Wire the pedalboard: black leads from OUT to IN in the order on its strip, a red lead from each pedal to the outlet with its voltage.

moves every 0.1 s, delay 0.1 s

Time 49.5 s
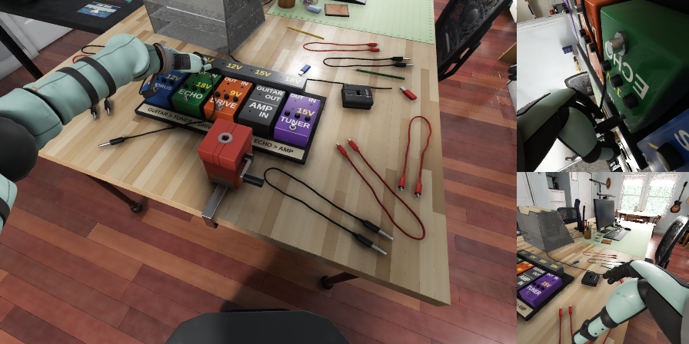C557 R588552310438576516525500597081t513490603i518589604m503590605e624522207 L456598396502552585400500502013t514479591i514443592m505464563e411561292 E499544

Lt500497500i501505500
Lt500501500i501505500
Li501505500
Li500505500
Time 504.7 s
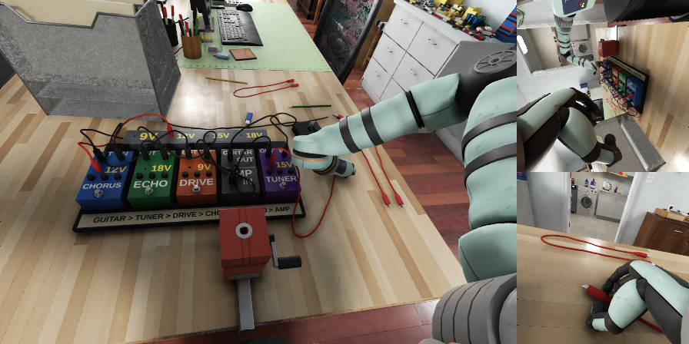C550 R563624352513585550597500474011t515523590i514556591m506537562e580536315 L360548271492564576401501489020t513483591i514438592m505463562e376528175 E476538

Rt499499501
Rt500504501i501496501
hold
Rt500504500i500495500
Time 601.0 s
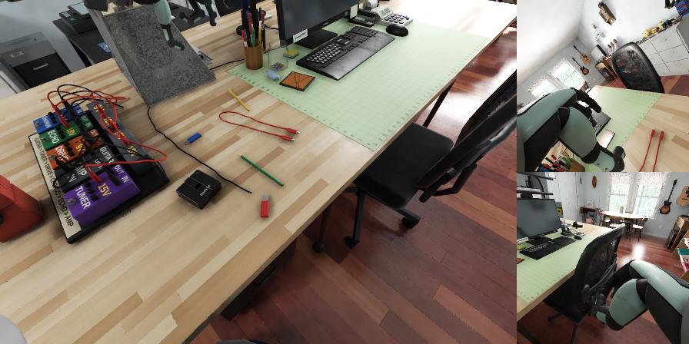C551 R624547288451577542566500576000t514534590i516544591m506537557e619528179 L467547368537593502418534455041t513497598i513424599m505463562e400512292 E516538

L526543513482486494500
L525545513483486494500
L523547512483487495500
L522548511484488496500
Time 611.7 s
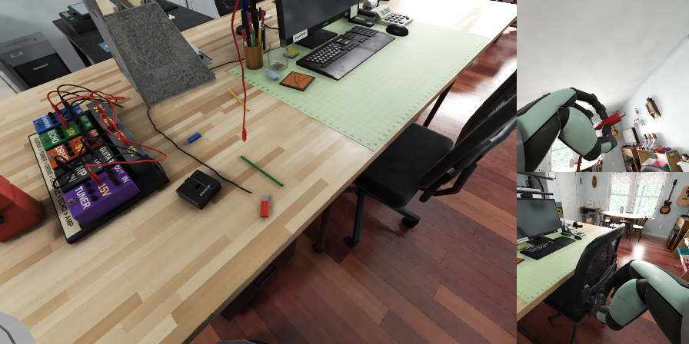C551 R624547288451576542565500576000t514534590i516544591m506537557e619528179 L502484349595529493470586459001t515471590i519452591m505462552e403518298 E516538

L489480481504501497500t502489495i500510494
L489481481504501497500t501491496i500508495
L490483483503501497500
L492485486502501497500
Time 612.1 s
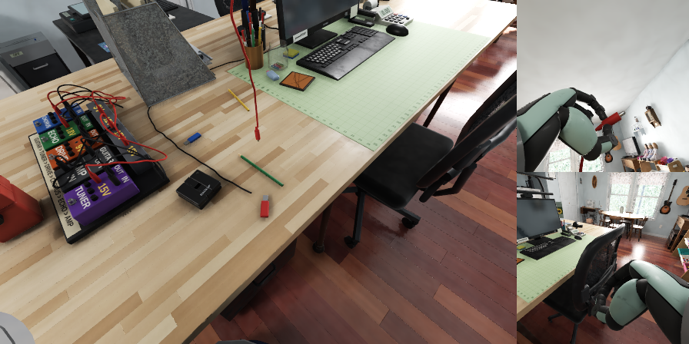C551 R624547288451577542565500576000t514534590i516544591m506537557e619528179 L497475340597525492474590464001t516471590i517452591m505462552e398516294 E516538

L494489489502501498500
L496493493502501499500
hold
hold
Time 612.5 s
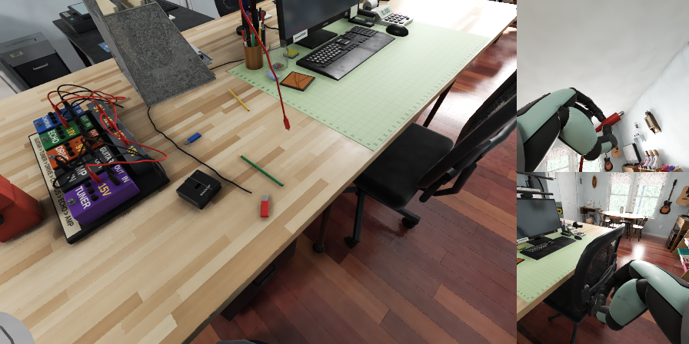C551 R624547288451577542565500576000t514534590i516544591m506537557e619528180 L495472337597523492476591467001t516471590i516452591m505462552e397516293 E516538

L499498499
hold
hold
hold
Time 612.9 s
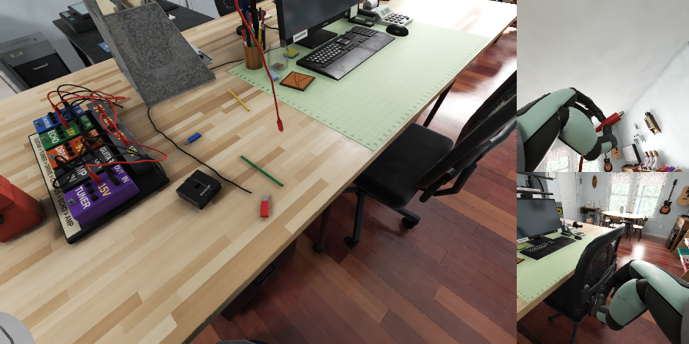C551 R624547288451577542565500576000t514534590i516544591m506537557e619528179 L495471337597523492476591467001t516471590i516452591m505462552e397516293 E516538

hold
hold
hold
hold
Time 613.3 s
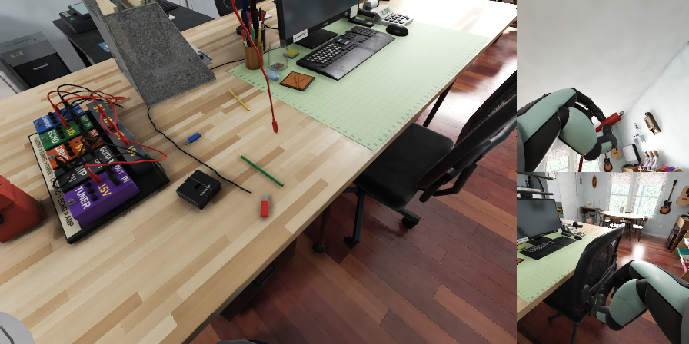C551 R624547288451577542565500576000t514534590i516544591m506537557e619528179 L495472337597523492476591467001t516471590i516452591m505462552e397516293 E516538

hold
hold
hold
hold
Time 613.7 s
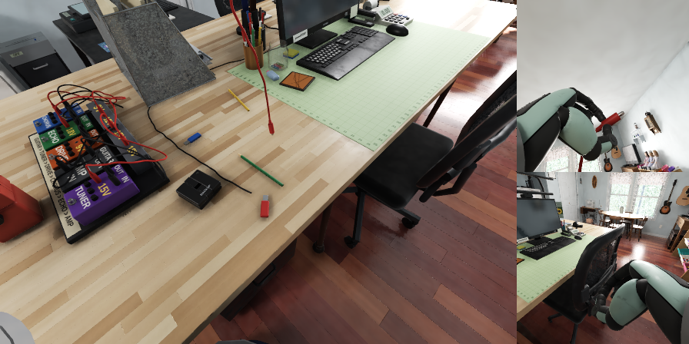C551 R624547288451577542565500576000t514534590i516544591m506537557e619528179 L495472337597523492476591467001t516471590i516452591m505462552e397516293 E516538

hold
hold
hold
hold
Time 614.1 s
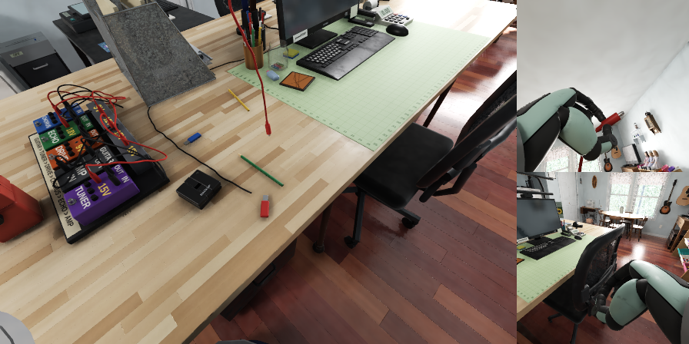C551 R624547288451577542565500576000t514534590i516544591m506537557e619528179 L495472337597523492476591467001t516471590i516452591m505462552e397516293 E516538

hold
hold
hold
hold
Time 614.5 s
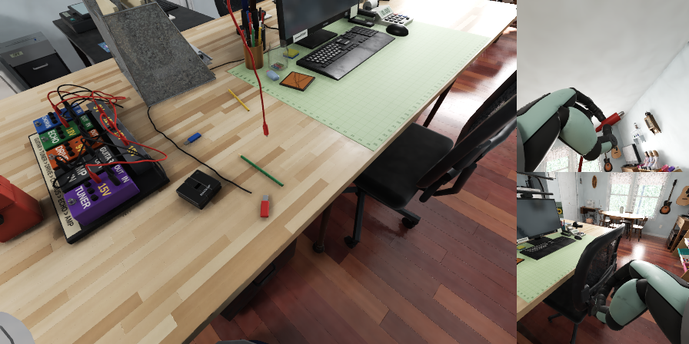C551 R624547288451577542565500576000t514534590i516544591m506537557e619528179 L495472337597523492476591467001t516471590i516452591m505462552e397516293 E516538

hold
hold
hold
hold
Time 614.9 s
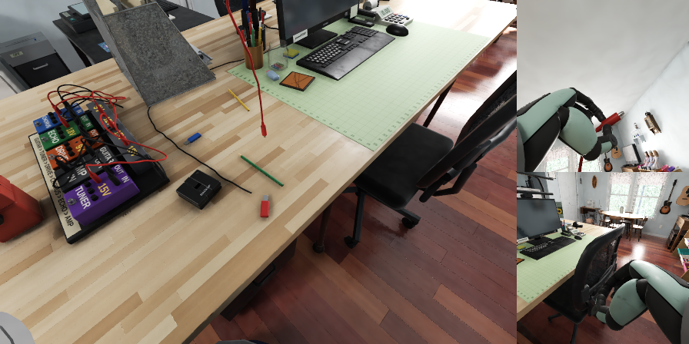C551 R624547288451577542565500576000t514534590i516544591m506537557e619528179 L495472337597523492476591467001t516471590i516452591m505462552e397516293 E516538

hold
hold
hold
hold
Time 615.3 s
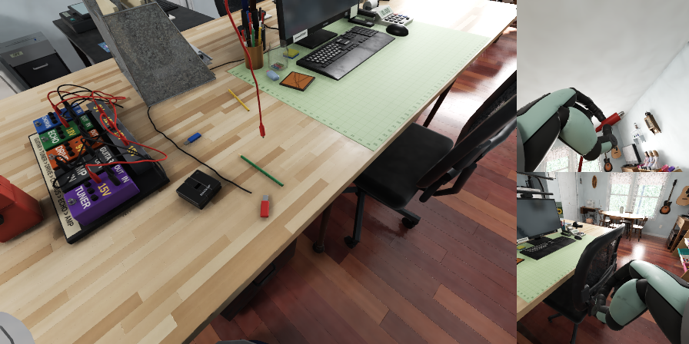C551 R624547288451577542565500576000t514534590i516544591m506537557e619528179 L495472337597523492476591467001t516471590i516452591m505462552e397516293 E516538

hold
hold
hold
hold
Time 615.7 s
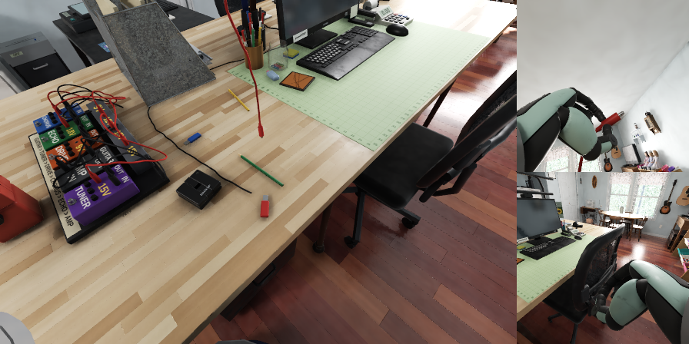C551 R624547288451577542565500576000t514534590i516544591m506537557e619528179 L495472337597523492476591467001t516471590i516452591m505462552e397516293 E516538

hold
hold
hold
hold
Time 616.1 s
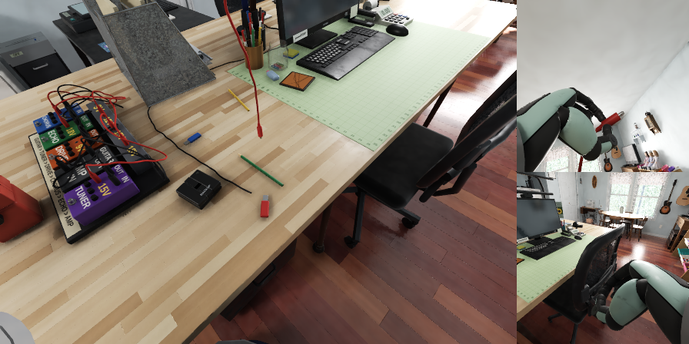C551 R624547288451577542565500576000t514534590i516544591m506537557e619528179 L495472337597523492476591467001t516471590i516452591m505462552e397516293 E516538

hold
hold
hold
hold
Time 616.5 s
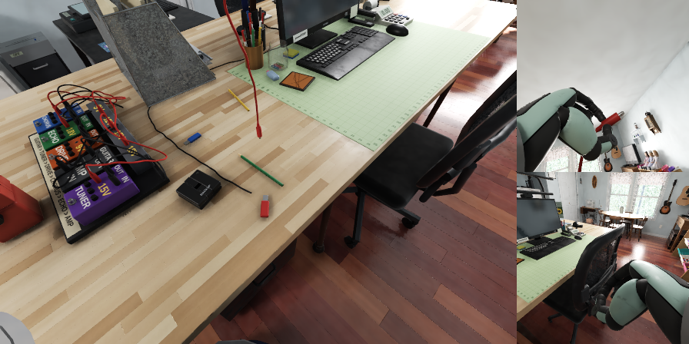C551 R624547288451577542565500576000t514534590i516544591m506537557e619528179 L495472337597523492476591467001t516471590i516452591m505462552e397516293 E516538

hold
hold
L498497497
L497494495
L496490492
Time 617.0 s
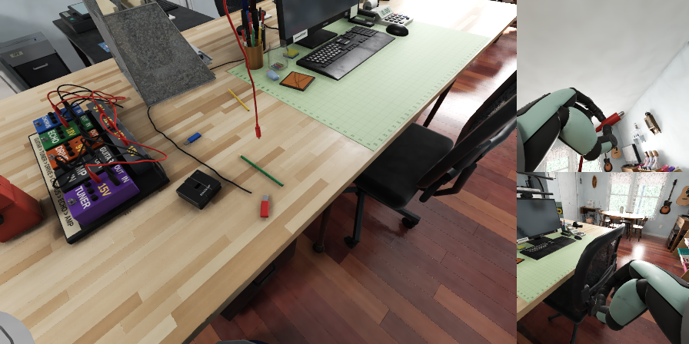C551 R624547288451577542565500576000t514534590i516544591m506537557e619528179 L495471336597523492476591467001t516471590i516452591m505462552e397516293 E516538

L494487490
L492483487
L492481485
L491479484
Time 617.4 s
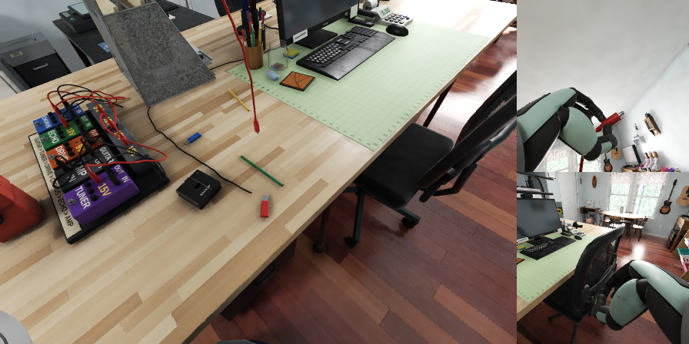C551 R624547288451577542565500576000t514534590i516544591m506537557e619528179 L492465332597523492476591467001t516471590i516452591m505462552e395513290 E516538

L491479484
L493482486
L494486490t500492496
L495489493
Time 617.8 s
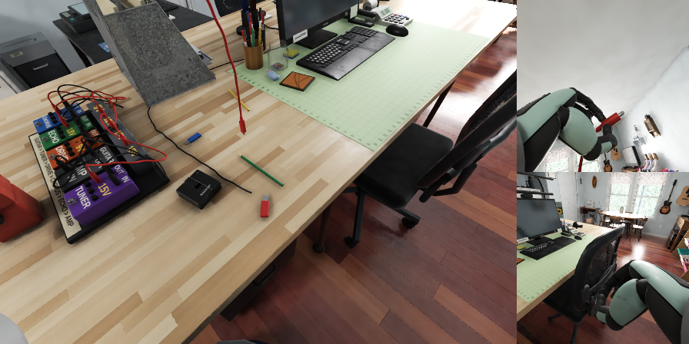C551 R624547288451577542565500576000t514534590i516544591m506537557e619528180 L489457326597523492476591467001t516471590i516452591m505462552e394509285 E516538

L496493495
L498496496
hold
hold
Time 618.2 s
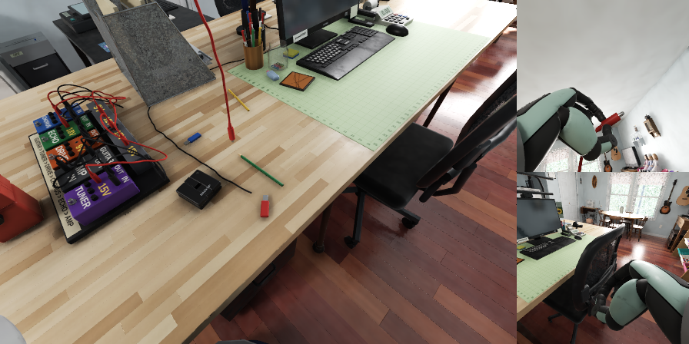C551 R624547288451577542565500576000t514534590i516544591m506537557e619528180 L488455325597523492476591467001t516471590i516452591m505462552e393508285 E516538

hold
hold
B497501500
B489503500
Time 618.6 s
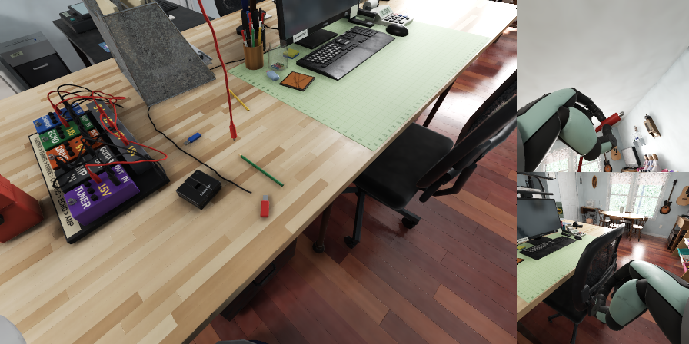C551 R624547288451577542565500576000t514534590i516544591m506537557e619528180 L488455325597523492476591467001t516471590i516452591m505462552e393508285 E516538

B480506500
L495496493 B471510500
B463512500
B456514501
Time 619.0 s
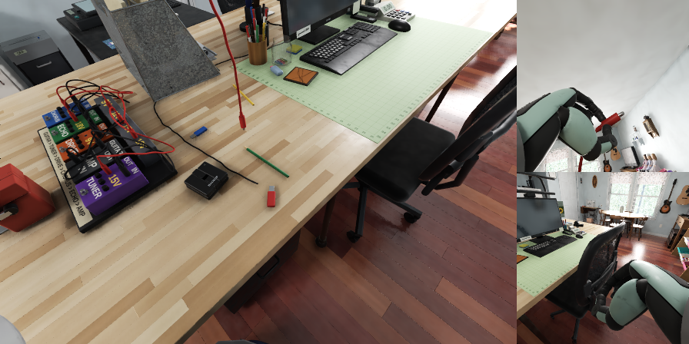C551 R623546288451576542565500576000t514534590i516544591m506537557e619528178 L488455324597523492476591467001t516471590i516452591m505462552e392508283 E516538

B450516501
B445518500
B441519500
B438520501
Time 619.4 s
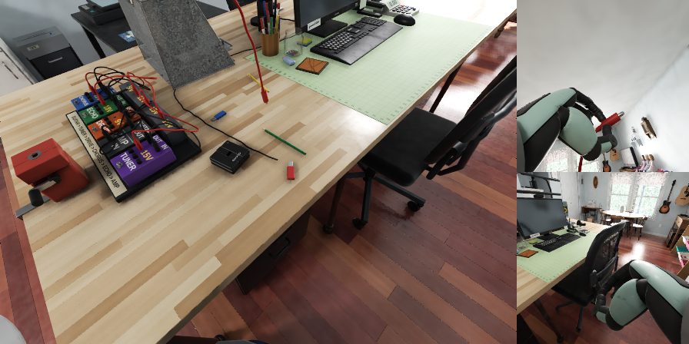C551 R624547288451577542565500576000t514534590i516544591m506537557e619528179 L488455324597523492476591467001t516471590i516452591m505462552e393508284 E516538

B436521501
B435521500
B436521500
B438520501
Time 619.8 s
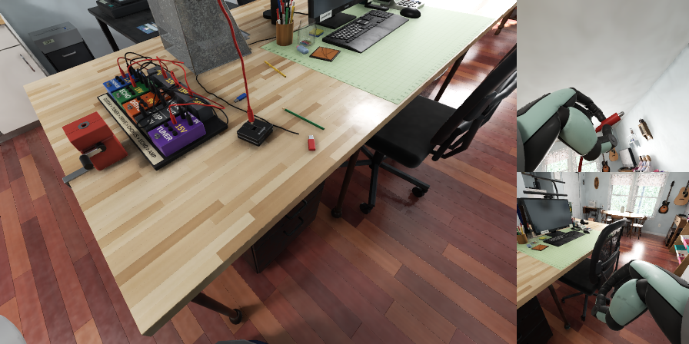C551 R624546288451577542565500576000t514534590i516544591m506537557e622528183 L488455325597522492476591467001t516471590i516452591m505462552e396508288 E516538

B442519501
B447517500
B453515500
B459513501
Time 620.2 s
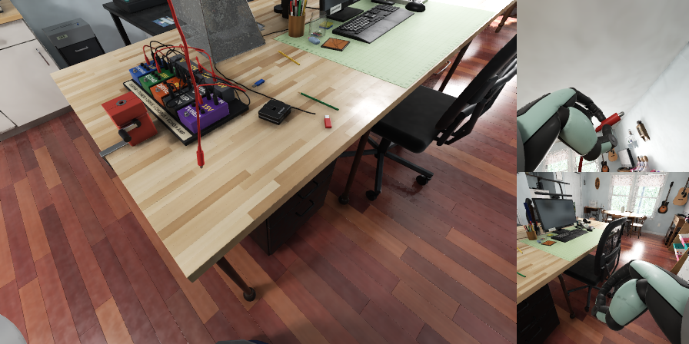C551 R624546289452577542566500576000t514534590i516544591m506537557e620528181 L488455325597522492476591467001t516471590i516452591m505462552e394508286 E516538

B466511501
B474509500
B483506500
B492502500
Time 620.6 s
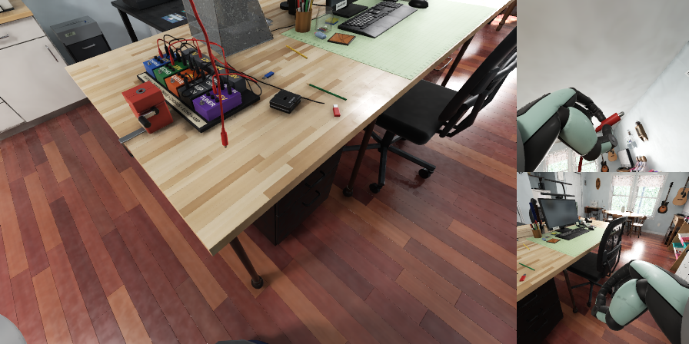C551 R624547289452577542566500576000t514534590i516544591m506537557e621528182 L488455325597522492476591467001t516471590i516452591m505462552e395508287 E516538

B499503500
B502509500
B504516499
B506524499
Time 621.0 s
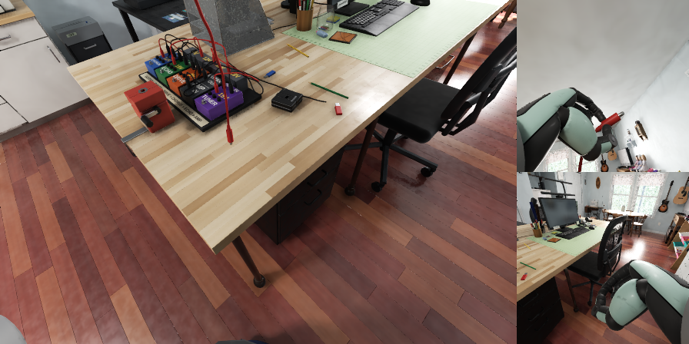C551 R624548289451576542565500576000t514534590i516544591m506537557e619528180 L489455325597523492475591467001t516471590i516452591m505462552e393508285 E516538

B507532500
B508539500
B510545499
B512551499
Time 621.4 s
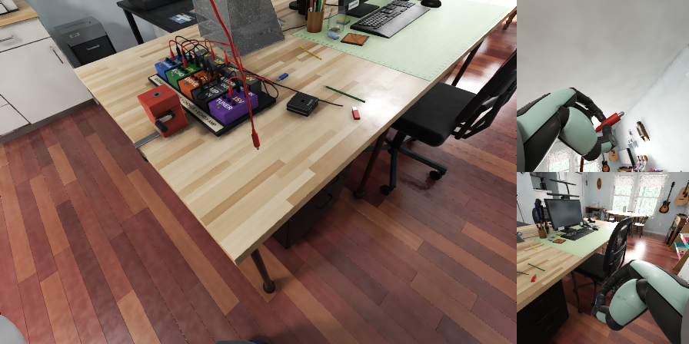C551 R623547289451576542565500576000t514534590i516544591m506537557e621528179 L488455325597523492476591467001t516471590i516452591m505462552e395508284 E516538

B513556499
B513560499
B514563499
B515565499
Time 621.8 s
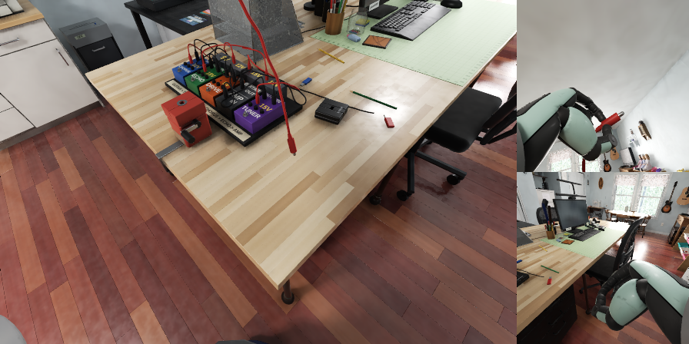C551 R624547288451577542565500576000t514534590i516544591m506537557e619528180 L488455325597523492476591467001t516471590i516452591m505462552e393508285 E516538

B515567499
B515568499
B515568499
B515567499
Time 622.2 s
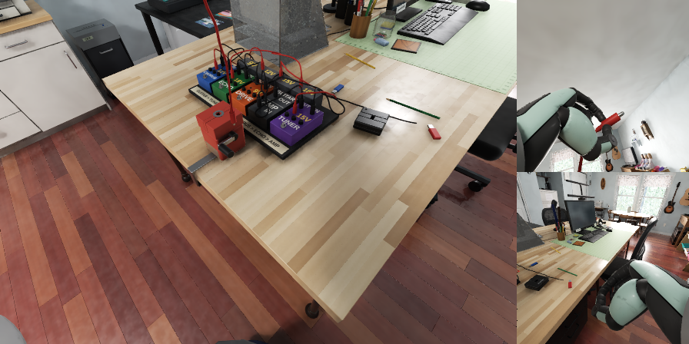C551 R624547288451576542565500576000t514534590i516544591m506537557e623528178 L488455325597523492476591467001t516471590i516452591m505462552e397508283 E516538

B514565499
B514562499
B513558500
B512553500
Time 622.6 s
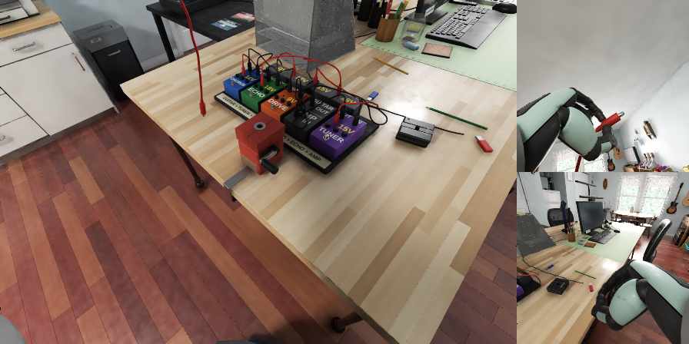C551 R624546288452577542565500576000t514534590i516544591m506537557e620528179 L488455325597522492476591467001t516471590i516452591m505462552e394508284 E516538

B510547499
B509541499
B508535499
B506528500
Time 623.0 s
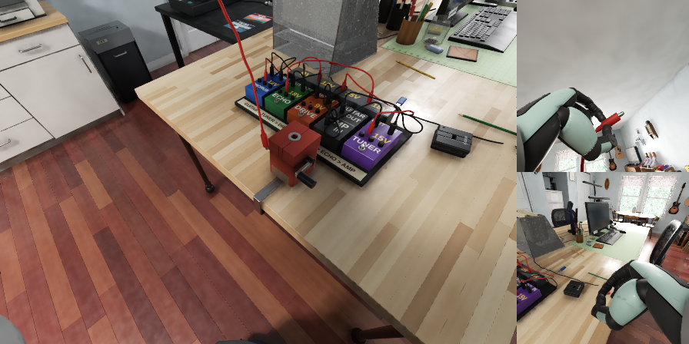C551 R624546288452577542565500576000t514534590i516544591m506537557e620528179 L488455325597522492476591467001t516471590i516452591m505462552e394508284 E516538

B504520500
B503512500
B502506500
B507505500
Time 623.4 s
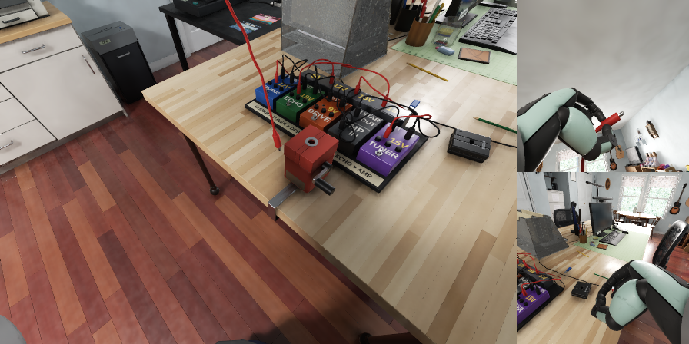C551 R624546288452577542565500576000t514534590i516544591m506537557e621528179 L488455325597522492476591467001t516471590i516452591m505462552e395508284 E516538

B517510500
B528517500
B537524500
B545529500
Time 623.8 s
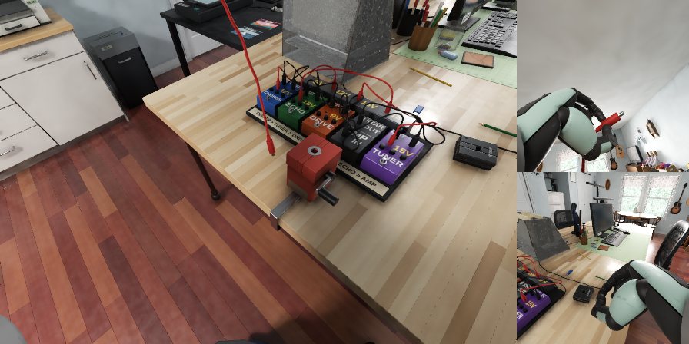C551 R623547289451576542566500576000t514534590i516544591m506537557e619528182 L488455325597523492476591467001t516471590i516452591m505462552e393509287 E516538

B549532500
B550532500
B547531500
B542527500
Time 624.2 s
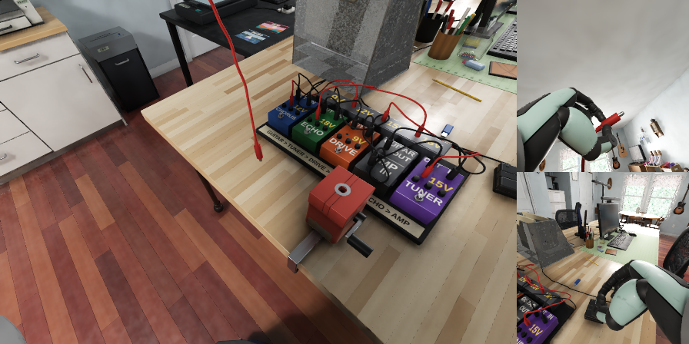C551 R624547288452577542565500576000t514534590i516544591m506537557e621528176 L488456325597522491476591467001t516471590i516452591m505462552e395508281 E516538

B534522500
B524515500
B512508500
B507504500
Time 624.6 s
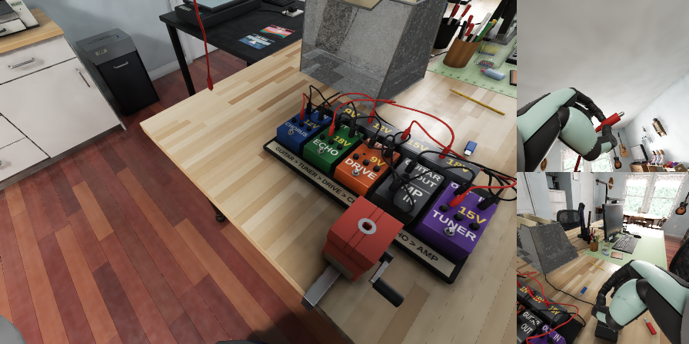C551 R624546287452577542565500576000t514534590i516544591m506537557e620528177 L488455324597522491476591467001t516471590i516452591m505462552e394508282 E516538

B515505501
B529508501
B541512500
B548515500
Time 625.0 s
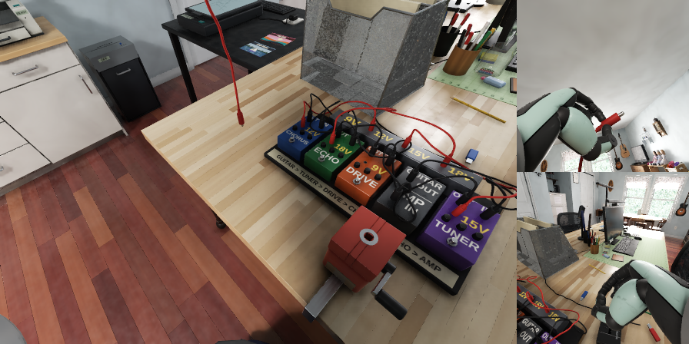C550 R624547289451576543566499576000t514534590i516544591m506537557e619529181 L489455325597523492476592468001t516471590i516452591m505462552e393509286 E516538

B551516501
B549515501
B541513500
B529509500
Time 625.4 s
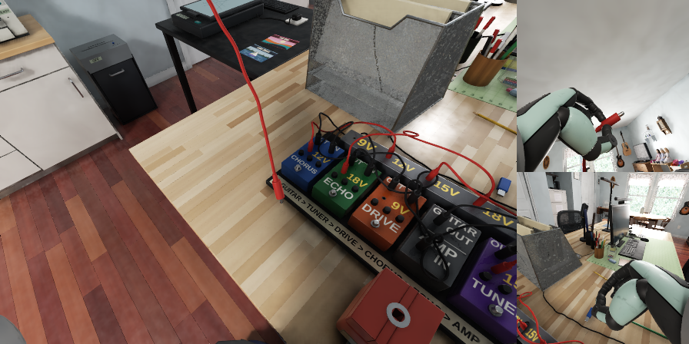C551 R624547288451577542565500576000t514534590i516544591m506537557e620528175 L488456325597522491476591466001t516471590i516452591m505462552e394508280 E516538

B515505500
hold
hold
hold
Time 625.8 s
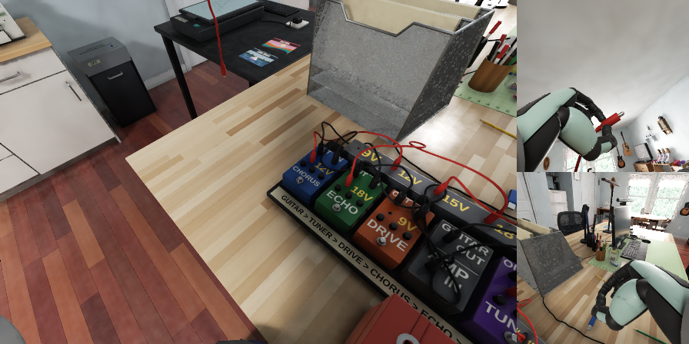C551 R624546288451576542565500576000t514534590i516544591m506537557e619528179 L488455324597522492476591467001t516471590i516452591m505462552e393508284 E516538

hold
hold
hold
hold
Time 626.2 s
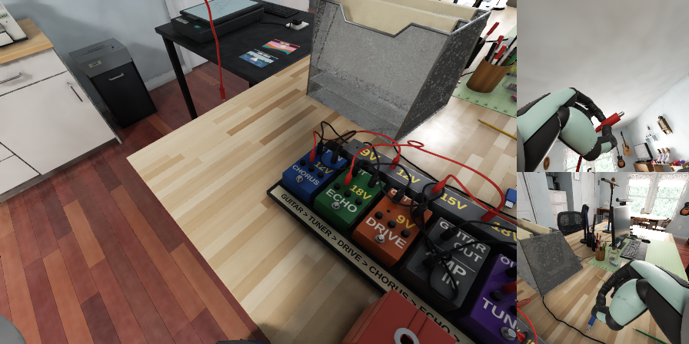C551 R624547288451577542565500576000t514534590i516544591m506537557e619528179 L488456325597523491476591467001t516471590i516452591m505462552e393508284 E516538

hold
L499498497t499492496i502509495
hold
hold
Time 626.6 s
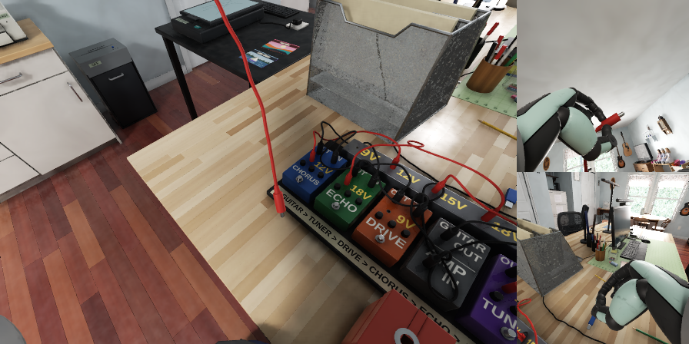C551 R624547288451576542565500576000t514534590i516544591m506537557e619528180 L488455325597523492476591467001t515471590i517452591m505462552e394508285 E516538

hold
hold
hold
hold
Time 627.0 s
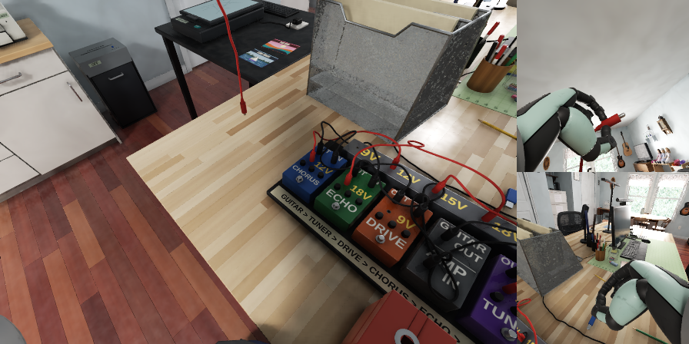C551 R624547288451577542565500576000t514534590i516544591m506537557e619528179 L488455325597523492476591467001t514471590i517452591m505462552e393508285 E516538

hold
hold
hold
hold
